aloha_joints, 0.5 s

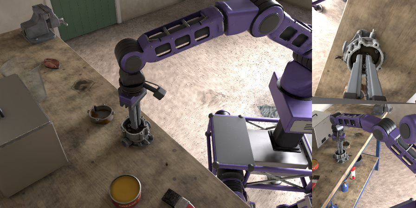R joints -31 53 -10 53 7 76 47, 606 289 965, 0 -1 -100, 41 91 -1, 7. Torso joints 92. Camera 490 824 1548, 7 -73 -68, -100 -10 0
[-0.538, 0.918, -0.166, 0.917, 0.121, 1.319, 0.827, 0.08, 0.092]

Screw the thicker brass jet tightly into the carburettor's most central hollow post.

[-0.626, 0.928, -0.360, 0.935, 0.282, 1.319, 1.828, 0.00, 0.092]
